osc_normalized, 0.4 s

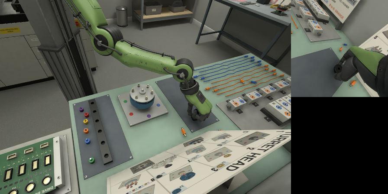R 646 -370 879, 0 0 -100, 87 -50 0, 17, tips 15 25 125, 15 70 125, 6 43 75, -10 41 66. Base. Camera 457 -740 1365, -5 67 -74, 99 13 5

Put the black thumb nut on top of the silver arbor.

[0.000, 0.000, 0.000, 0.000, 0.000, 0.000, 0.99, 0.006, 0.082, -0.027, 0.012, -0.069, -0.023, 0.000, -0.004, -0.016, 0.000, 0.005, -0.016, 0.000, 0.000, 0.000]
